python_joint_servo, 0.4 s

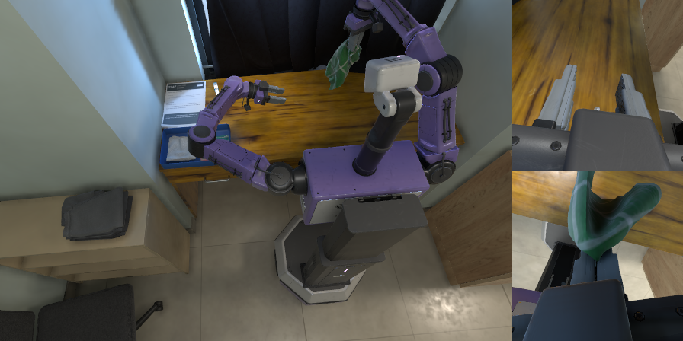R joints 155 -9 20 56 40 -120 36, 524 -74 440, 0 1 -100, 44 -90 0, 6. L joints 106 62 61 91 12 -71 -76, 529 177 207, 0 -94 -35, -100 0 0, 44. Torso joints 667. Base. Camera -342 318 1179, 47 0 -88, -8 -100 -4
right.servo_j([2.699, -0.150, 0.342, 0.981, 0.699, -2.088, 0.627])
right.gripper.move(0.006)
left.servo_j([1.844, 1.085, 1.071, 1.595, 0.201, -1.248, -1.328])
left.gripper.move(0.044)
torso.move(0.667)
base.move(0.000, 0.000, 0.000)

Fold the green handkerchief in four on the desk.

right.servo_j([2.732, -0.176, 0.300, 0.996, 0.757, -2.099, 0.863])
right.gripper.move(0.005)
left.servo_j([1.819, 1.087, 1.088, 1.626, 0.236, -1.211, -1.370])
